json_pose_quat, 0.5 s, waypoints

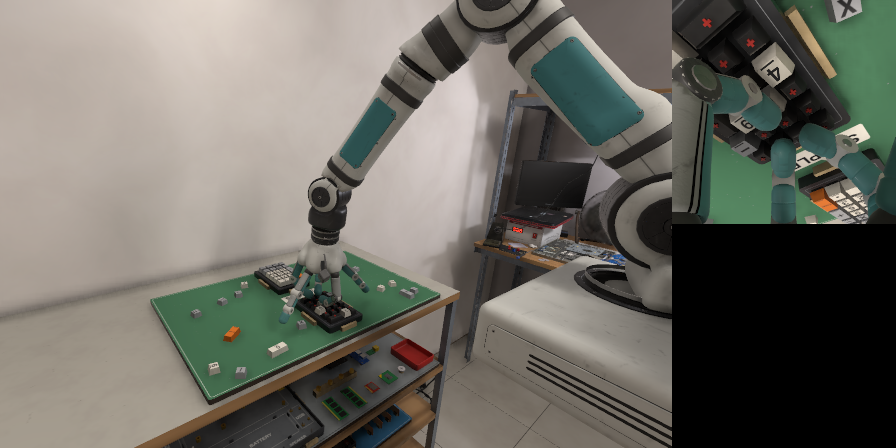R 550 185 36, 12 0 -99, 99 5 12, 20, tips 0 -17 130, 112 -37 129, 11 15 132, -11 15 133, -113 -37 129. Base. Camera -27 583 415, 76 -58 -27, -60 -80 4
{"arm": {"position": [0.550, 0.185, 0.036], "rotation": [0.042, 0.687, 0.724, 0.042], "gripper": 0.020, "thumb": [0.000, -0.017, 0.130], "index": [0.112, -0.037, 0.129], "middle": [0.011, 0.015, 0.132], "ring": [-0.011, 0.015, 0.133], "little": [-0.113, -0.037, 0.129]}, "base": [0.000, 0.000, 0.000]}

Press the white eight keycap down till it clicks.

{"arm": {"position": [0.562, 0.164, 0.049], "rotation": [0.040, 0.705, 0.707, 0.039], "gripper": 0.024, "thumb": [0.000, -0.021, 0.134], "index": [0.112, -0.036, 0.129], "middle": [0.012, 0.016, 0.132], "ring": [-0.012, 0.015, 0.133], "little": [-0.112, -0.036, 0.129]}}
